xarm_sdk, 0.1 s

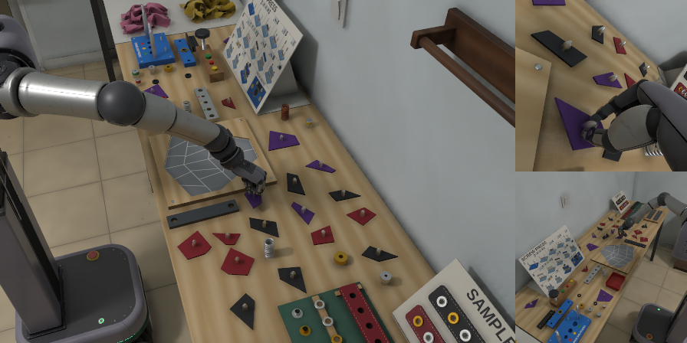R 584 -291 35, 0 0 -100, 82 -57 0, 2, tips 12 29 105, 13 50 106, 5 37 56, -9 35 49. Base. Camera 293 -1204 1002, 23 69 -68, 95 -32 -1
arm.set_servo_cartesian([584.5, -291.1, 34.7, 179.9, 0.0, 55.4])
arm.set_gripper_position(16)
arm.move_thumb(12.3, 29.1, 104.8)
arm.move_index(13.2, 49.7, 106.1)
arm.move_middle(5.3, 36.8, 55.8)
arm.move_ring(-8.5, 35.0, 49.3)
base.move(0.0, 0.0, 0.0)

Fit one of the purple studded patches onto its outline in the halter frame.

arm.set_servo_cartesian([557.6, -274.0, 64.7, 180.0, -0.1, 74.9])
arm.set_gripper_position(0)
arm.move_thumb(12.8, 35.3, 103.2)
arm.move_index(14.1, 43.4, 104.5)
arm.move_middle(5.3, 36.9, 56.9)
arm.move_ring(-8.5, 34.9, 50.2)
